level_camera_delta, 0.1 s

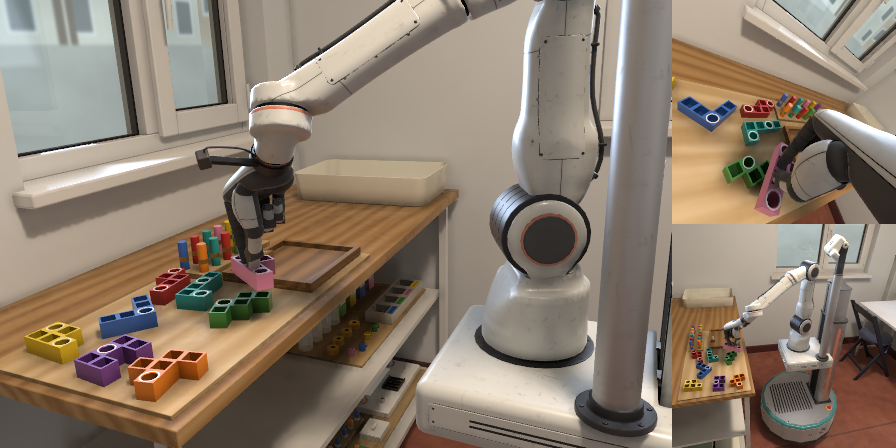R -163 320 942, -1 100 2, -45 -2 89, 0, tips 21 54 176, 23 77 178, 9 64 90, -14 60 80, -31 59 73. Base. Camera 426, -1 27 96, 100 5 0

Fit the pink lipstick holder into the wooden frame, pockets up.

R514500533502519499500t502511497i502488496m500500500r500502499l501500500 B500500500
